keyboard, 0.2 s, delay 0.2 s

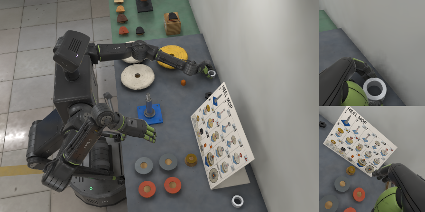R -107 1028 617, 0 100 0, 99 0 15, 96, tips 15 -12 123, 21 106 124, 4 106 125, -13 107 122, -28 104 102. L 282 1364 1253, 61 79 -6, -11 1 -99, 42, tips 15 -19 124, 25 -75 125, 7 -76 125, -10 -40 60, -21 -39 55. Base. Camera 2182, -2 80 60, 100 2 0

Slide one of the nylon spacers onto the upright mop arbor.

R> d1 L> a7 r21 s5 e2 x14 thumb 0 7 5 index 0 -4 2 middle 0 -4 2 little 0 -1 -1
